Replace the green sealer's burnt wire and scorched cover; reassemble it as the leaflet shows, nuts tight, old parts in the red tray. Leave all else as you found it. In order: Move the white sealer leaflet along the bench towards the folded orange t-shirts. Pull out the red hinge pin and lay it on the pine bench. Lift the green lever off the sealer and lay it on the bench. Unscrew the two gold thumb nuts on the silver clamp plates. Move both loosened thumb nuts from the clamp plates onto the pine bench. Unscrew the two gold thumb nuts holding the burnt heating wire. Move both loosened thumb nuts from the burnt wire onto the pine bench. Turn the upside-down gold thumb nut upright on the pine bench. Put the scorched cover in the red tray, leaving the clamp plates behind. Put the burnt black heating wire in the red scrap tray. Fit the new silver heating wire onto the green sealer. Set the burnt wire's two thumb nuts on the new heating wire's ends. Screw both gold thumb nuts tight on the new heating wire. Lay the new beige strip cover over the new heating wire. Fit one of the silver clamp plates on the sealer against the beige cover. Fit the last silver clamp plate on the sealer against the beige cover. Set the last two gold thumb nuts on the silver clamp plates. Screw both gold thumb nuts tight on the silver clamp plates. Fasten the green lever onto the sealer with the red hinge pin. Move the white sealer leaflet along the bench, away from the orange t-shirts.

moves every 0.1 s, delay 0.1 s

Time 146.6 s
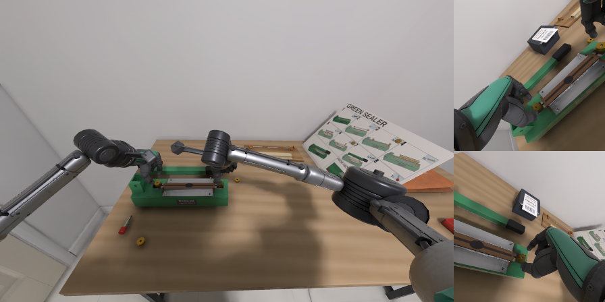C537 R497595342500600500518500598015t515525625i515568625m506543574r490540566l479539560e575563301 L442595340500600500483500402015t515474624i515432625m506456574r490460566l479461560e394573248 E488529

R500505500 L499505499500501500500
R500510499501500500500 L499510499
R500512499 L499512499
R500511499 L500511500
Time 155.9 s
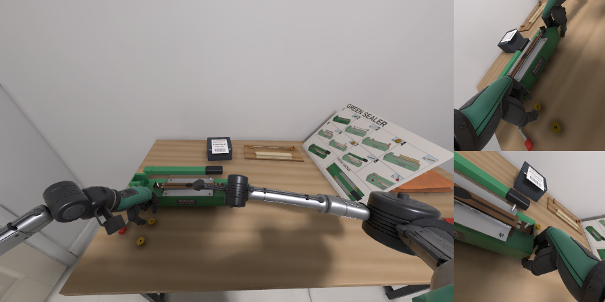C537 R509619334499600501517499599006t515533624i515564625m506544573r490540564l479539558e589571291 L442612315500600500452500412014t515474624i515433625m506457574r490460566l479461559e383570224 E488529

R510494497499496500500m500500497r500500497
R518493497500490500500t500508498m500500497r500500497l501501498
R523495495501485496500m500500497r500500497l500500498
R522497494502483489500
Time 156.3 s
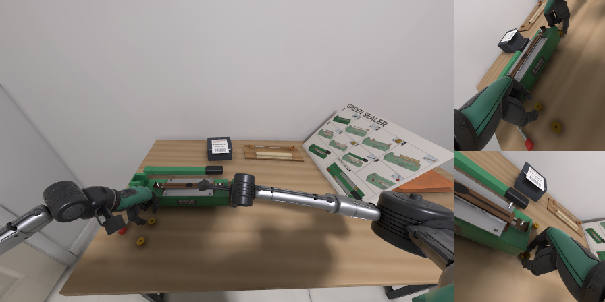C537 R514617333501600500508500600006t515533624i515563625m506544569r490540561l479540555e597567288 L442612315500600500452500412014t515474624i515433625m506457574r490460566l479461559e383570224 E488529

R518499494504482481500m500500497r500501498l500500498
R514500495507482475500
R512501495508483471500e491496510
R512502494508483470500m500500498r500501499l500501499
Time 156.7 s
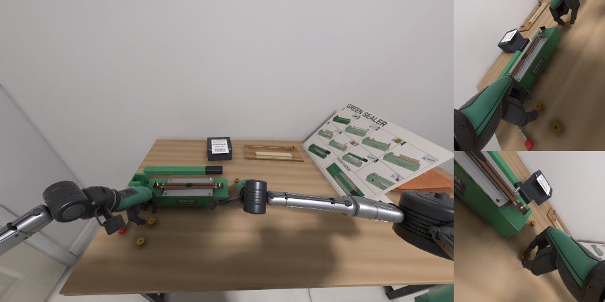C537 R521617331523597509484495599006t515533624i515563625m506544566r490541559l479540553e599565288 L442612315500600500452500412014t515474624i515433625m506457574r490460566l479461559e383570224 E488529

R513502494508483470500
R514503494508483471500
R513504495508485474500r499501499l500501499
R509505495506489480500
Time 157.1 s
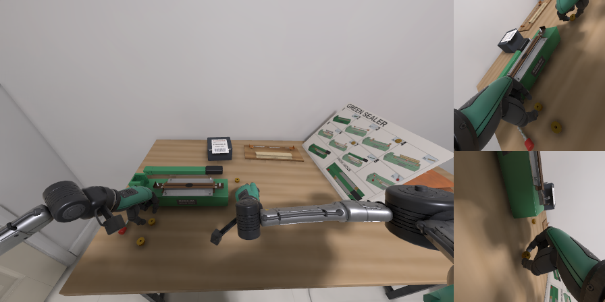C537 R528617330557577529459496591006t515533624i515563625m506544564r490541558l478541553e595565291 L442612315500600500452500412014t515474624i515433625m506457574r490460566l479461559e383570224 E488529

R505505497504493487500
R501505498
R498505498500499498500
R496504497
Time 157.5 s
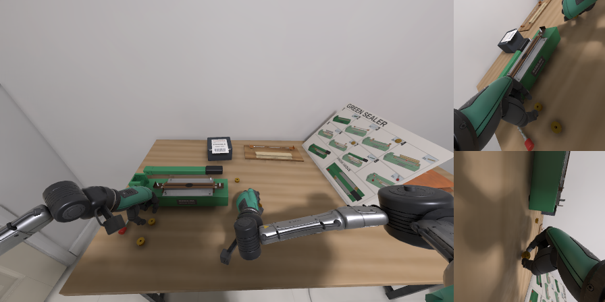C537 R531618329567562541448499585006t515533624i515563625m506544564r490542557l478541552e594565291 L442612315500600500452500412014t515474624i515433625m506457574r490460566l479461559e383570224 E488529

R497503497
R498502499
Re499498502
hold
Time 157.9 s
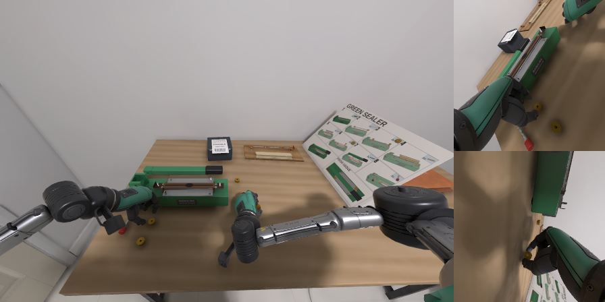C537 R530620328567561541448500585005t514533624i515563625m506544564r490542557l478541552e592567292 L442612315500600500452500412014t515474624i515433625m506457574r490460566l479461559e383570224 E488529

R500500500
hold
hold
Rt502506499i501495499
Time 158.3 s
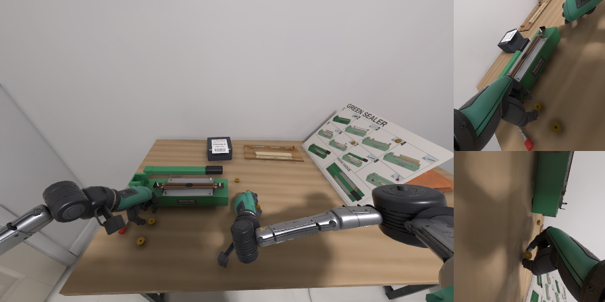C537 R530620328567562541448500585005t514533624i515563625m506544564r490542557l478541552e592566292 L442612315500600500452500412014t515474624i515433625m506457574r490460566l479461559e383570224 E488529

Rt500502500i500498500
Rt500499500i500501500
Rt500499500i500501500
Rt500498500i500502500
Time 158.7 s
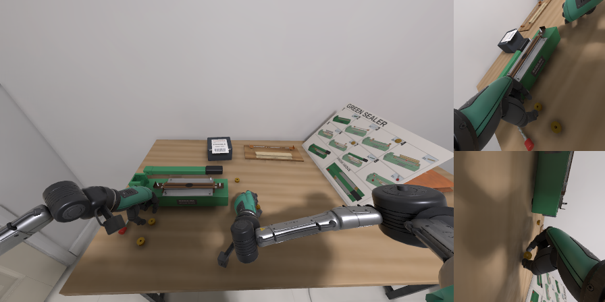C537 R530620328567562541448500585007t514532625i515564626m506544564r490542557l478541552e592566292 L442612315500600500452500412014t515474624i515433625m506457574r490460566l479461559e383570224 E488529

Rt500498500i500503500
Rt500496500i500504500
Ri500502500m500500501
Rt501496500m500500502r500500502l501498502
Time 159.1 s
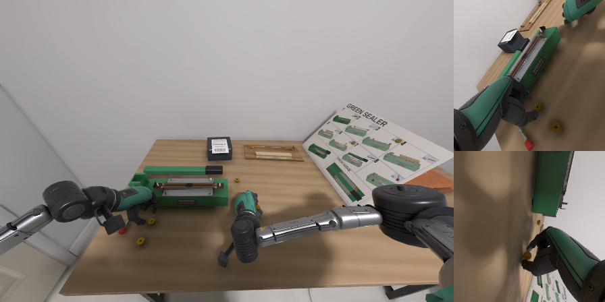C537 R530620328567562541448500585012t514528625i515568625m506544564r490542557l478541552e592566292 L442612315500600500452500412014t515474624i515433625m506457574r490460566l479461559e383570224 E488529

Rm500500506r501497504l501498503
Rm500500503r500498506l500499503
Rm500498505l500499505
R501498500499500502500m500499504r500501503
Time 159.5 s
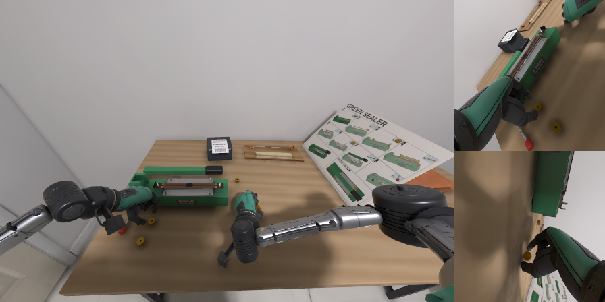C537 R530620328567562541448500585015t515526625i515568625m506544569r490540561l479540555e592566292 L442612315500600500452500412014t515474624i515433625m506457574r490460566l479461559e383570224 E488529

R502493501494500511500r500500502l501500504
R504487503488500521500r500500502
R506486503483500529500m500501502r500500502
R507489503479500534500
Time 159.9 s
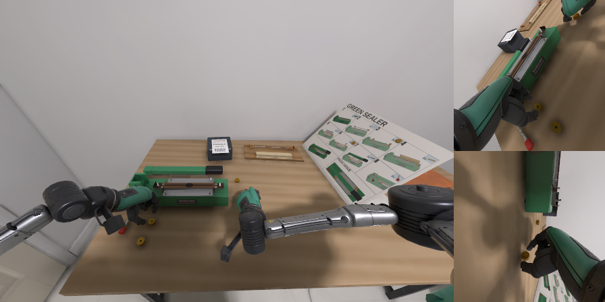C537 R530618328557574535448500585014t515526625i515568625m506543572r490540565l479539559e599562289 L442612315500600500452500412014t515474624i515433625m506457574r490460566l479461559e383570224 E488529

R507493503477500537500
R507494504477501537500
R507496504478501537500
R506497504479501536500
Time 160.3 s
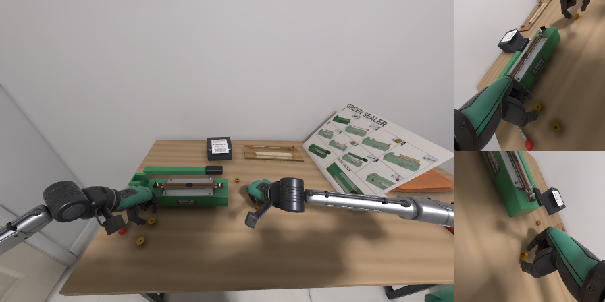C537 R531616329514599507448501585015t515525625i515568625m506543574r490540566l479539560e616551275 L442612315500600500452500412014t515474624i515433625m506457574r490460566l479461559e383570224 E488529

R506498504481501532500
R506498505485501527500
R504499504491501517500
hold
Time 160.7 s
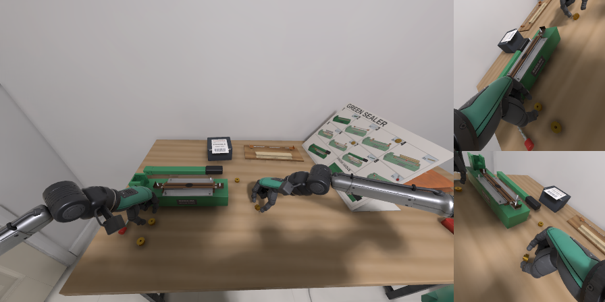C537 R531614329470593481448501585015t515525625i515568625m506543574r490540566l479539560e622545266 L442612315500600500452500412014t515474624i515433625m506457574r490460566l479461559e383570224 E488529

R500500500499500502500
hold
hold
hold
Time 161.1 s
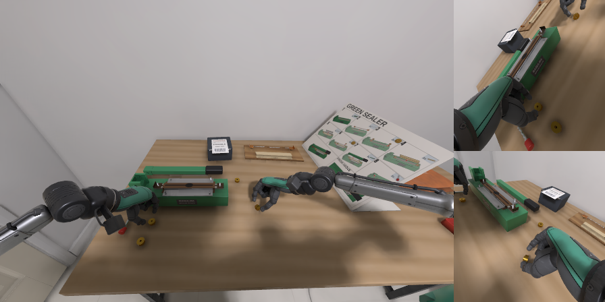C537 R532614329464591478448500585015t515525625i515568625m506543574r490540566l479539560e622545265 L442612315500600500452500412014t515474624i515433625m506457574r490460566l479461559e383570224 E488529

hold
R500505499500499500500
R500510499500498500500
R500512500
R500510501500499500500
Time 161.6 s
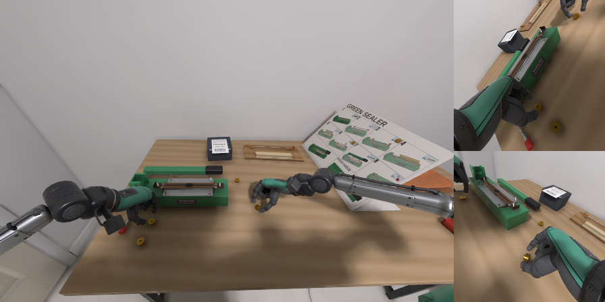C537 R532616329464591477447500585015t515525625i515568625m506543574r490540566l479539560e622546266 L442612315500600500452500412014t515474624i515433625m506457574r490460566l479461559e383570224 E488529

R500507500
R500503499500499500500
hold
hold
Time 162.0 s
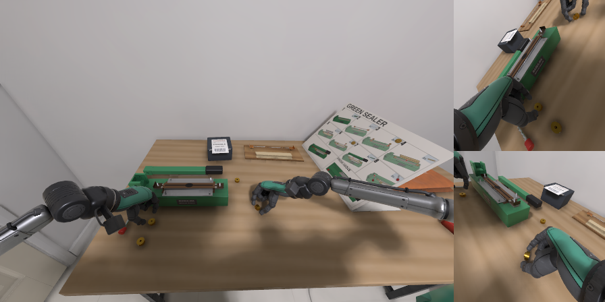C537 R532619329464591477446500584015t515526625i515568625m506543574r490540566l479539560e621547267 L442612315500600500452500412014t515474624i515433625m506457574r490460566l479461559e383570224 E488529

hold
Rt500506500i500495500
hold
Ri500495500
Rt499506500i500494500
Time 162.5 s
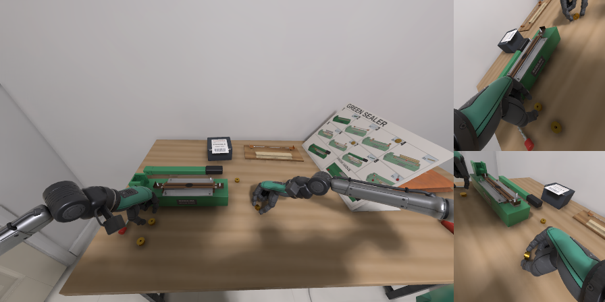C537 R532619329464591477445500584008t516530625i515564626m506543574r490540566l479539560e621547267 L442612315500600500452500412014t515474624i515433625m506457574r490460566l479461559e383570224 E488529

Rt499505500i500494500
Rt499503499i500497499
Rt500507497i501494497m500500499r500500499l500500499
Rt500508497i501492497m500500497r500500497l500500497
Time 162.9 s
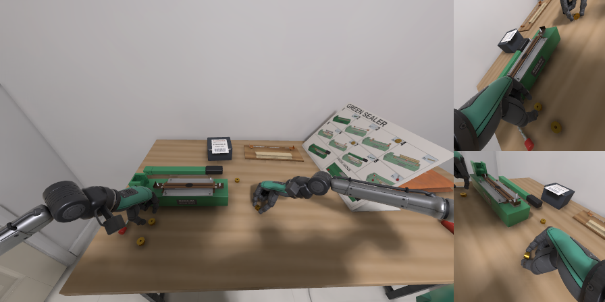C537 R532619329464591477445500584006t516531625i515562626m506544574r490540566l479539560e621547267 L442612315500600500452500412014t515474624i515433625m506457574r490460566l479461559e383570224 E488529

R500498501t500506498i501495499
R500493500t500505499i501496499m500500497r500500497
R499490499503500495500m500500497r500500497l500500498
R497491497509500485500m500500497r500501498
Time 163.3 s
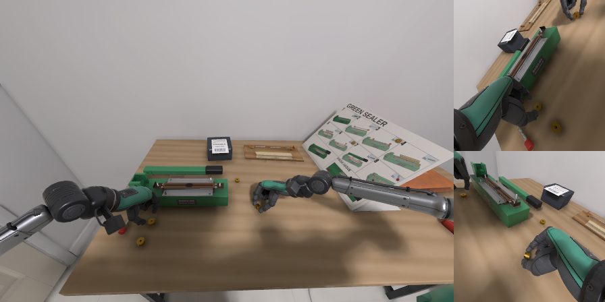C537 R532618329465591477445500584006t515531624i516562626m507544571r490540562l479539557e621547266 L442612315500600500452500412014t515474624i515433625m506457574r490460566l479461559e383570224 E488529

R495494496514500477500i500496499l500501498e496499508
R494496497517500473500e492502515
R494498498519500471500i500495499r500501499
R494500497519500470500t501506498i501494498m500500499
